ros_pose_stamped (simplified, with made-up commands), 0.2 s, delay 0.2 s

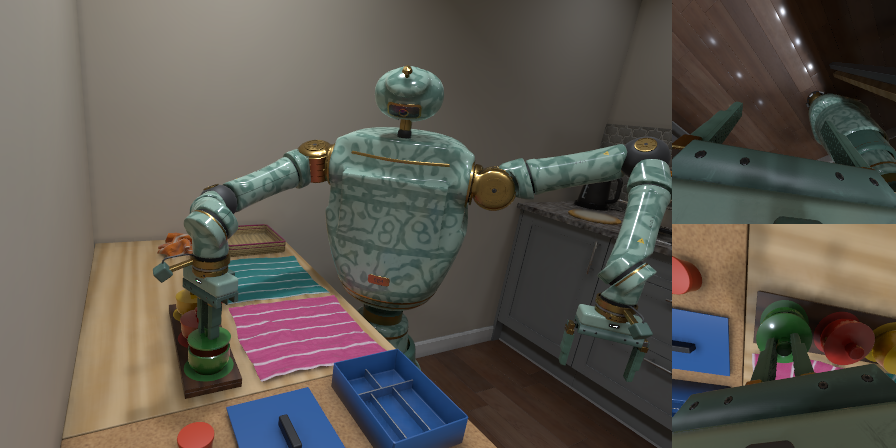R 577 -237 104, 1 0 -100, -35 -94 0, 20. L 286 497 76, 0 0 -100, 0 -100 0, 110. Base. Camera 1156 176 537, -92 -29 -28, -33 94 10
right_pose: {position: {x: 0.5768, y: -0.2372, z: 0.1036}, orientation: {x: -0.984, y: 0.178, z: -0.006, w: 0.000}}
right_gripper: {position: 0.0200}
left_pose: {position: {x: 0.2863, y: 0.4974, z: 0.0762}, orientation: {x: 1.000, y: 0.000, z: 0.000, w: 0.000}}
left_gripper: {position: 0.1100}
base: {forward: 0.0000, left: 0.0000, turn_left: 0.000}

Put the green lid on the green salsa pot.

right_pose: {position: {x: 0.5760, y: -0.2381, z: 0.0952}, orientation: {x: -0.984, y: 0.178, z: -0.006, w: 0.000}}
right_gripper: {position: 0.0170}
left_pose: {position: {x: 0.2861, y: 0.4973, z: 0.0763}, orientation: {x: 1.000, y: 0.000, z: 0.000, w: 0.000}}
